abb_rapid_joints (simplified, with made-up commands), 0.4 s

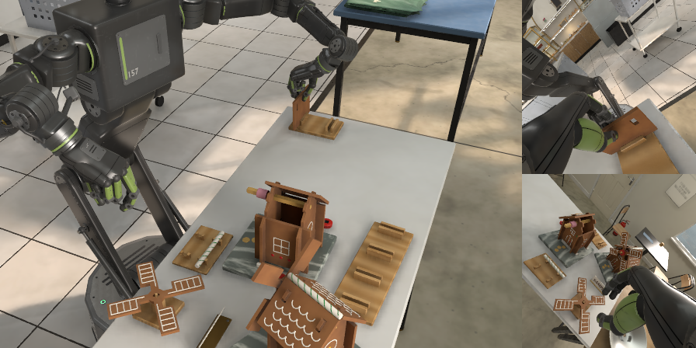R joints 71 79 -46 97 97 -79 -13, 462 -410 282, 0 -1 -100, 87 50 -1, 31, tips 14 24 125, 24 69 126, 6 70 126, -10 40 66, -21 39 60. L joints 75 70 -86 92 111 -113 -140, 319 404 99, -8 -3 -100, 96 26 -8, 1, tips 15 -39 125, 24 -54 126, 7 -55 125, -10 -41 57, -21 -40 52. Torso joints 459. Base. Camera 1188 -875 954, -50 62 -60, 78 63 0
T_ROB_R: MoveAbsJ [70.8,78.8,-46.4,96.6,96.7,-79.2,-12.8], v10, fine, tool0;
T_ROB_R: g_MoveTo 30.6;
T_ROB_R: Set_thumb [14.5,23.7,124.8];
T_ROB_R: Set_index [24.0,68.9,125.8];
T_ROB_R: Set_middle [6.0,69.7,125.5];
T_ROB_R: Set_ring [-9.7,40.1,66.1];
T_ROB_R: Set_little [-21.1,38.7,59.9];
T_ROB_L: MoveAbsJ [75.2,70.3,-85.9,91.7,110.9,-113.3,-140.1], v10, fine, tool0;
T_ROB_L: g_MoveTo 1.2;
T_ROB_L: Set_thumb [15.0,-38.5,124.7];
T_ROB_L: Set_index [24.4,-54.4,126.0];
T_ROB_L: Set_middle [6.8,-55.1,125.5];
T_ROB_L: Set_ring [-10.2,-40.8,56.8];
T_ROB_L: Set_little [-21.4,-40.5,51.6];
Set_torso [459.5];
Set_base [0.0,0.0,0.0];

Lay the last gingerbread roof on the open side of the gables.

T_ROB_R: MoveAbsJ [70.7,78.9,-46.5,96.7,96.8,-79.0,-12.9], v10, fine, tool0;
T_ROB_R: g_MoveTo 31.0;
T_ROB_R: Set_thumb [14.7,23.3,124.8];
T_ROB_R: Set_index [24.0,68.8,125.8];
T_ROB_R: Set_middle [6.0,70.4,125.6];
T_ROB_R: Set_ring [-9.8,40.0,66.0];
T_ROB_R: Set_little [-20.9,38.7,60.0];
T_ROB_L: MoveAbsJ [77.5,70.8,-86.3,92.3,112.2,-114.8,-139.3], v30, fine, tool0;
T_ROB_L: g_MoveTo 0.0;
T_ROB_L: Set_thumb [18.0,-63.5,113.7];
T_ROB_L: Set_index [21.1,-41.4,120.8];
T_ROB_L: Set_middle [5.5,-43.9,119.7];
T_ROB_L: Set_ring [-10.1,-42.7,56.0];
T_ROB_L: Set_little [-21.0,-40.5,51.3];
Set_torso [460.5];
